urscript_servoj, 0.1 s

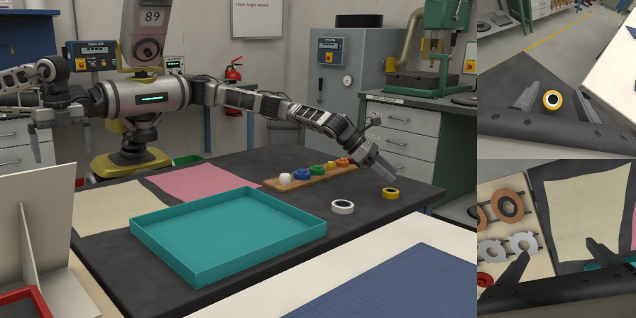R joints 157 81 -133 123 110 -105 41, 309 -348 166, 0 0 -100, 0 100 0, 110. L joints 81 30 -78 39 39 -50 -126, 746 418 67, 69 40 -60, 50 -87 0, 66. Torso joints 291. Base. Camera 1395 -621 473, -76 58 -30, 61 80 0
servoj([2.7360, 1.4129, -2.3245, 2.1412, 1.9218, -1.8253, 0.7080]) # right
rq_move(0) # right
servoj([1.4069, 0.5271, -1.3560, 0.6787, 0.6783, -0.8697, -2.2052]) # left
rq_move(103) # left
set_torso([0.291])
set_base([0.000, 0.000, 0.0000])

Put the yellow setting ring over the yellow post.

servoj([1.4021, 0.5259, -1.3564, 0.6739, 0.6759, -0.8639, -2.2023]) # left
